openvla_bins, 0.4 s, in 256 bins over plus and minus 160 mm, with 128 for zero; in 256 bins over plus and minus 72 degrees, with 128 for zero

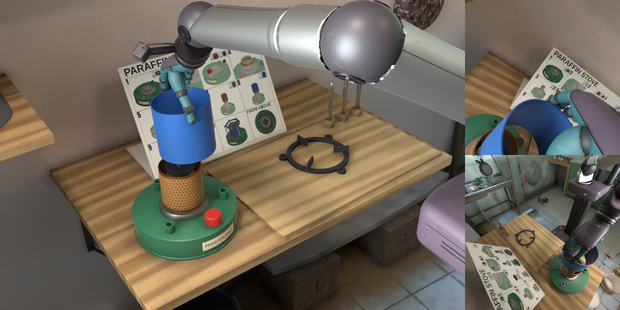R -109 -101 1158, 4 83 56, -44 -49 75, 96, tips 16 -22 117, 21 111 121, 4 109 124, -12 105 122, -28 104 102. Base. Camera 868, -4 -83 -56

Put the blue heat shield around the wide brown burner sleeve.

125 137 132 128 127 128 255 128 128 128 128 128 128 128 128 128 128 128 128 128 128 128 128 128 128
